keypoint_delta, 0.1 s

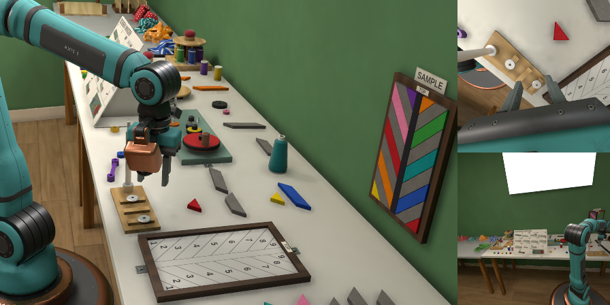R -121 589 1142, 0 100 1, 98 0 -22, 46. Base. Camera 690, 3 41 91, 100 -8 0

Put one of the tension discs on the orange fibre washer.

R489526459499500498499500498 B500500500
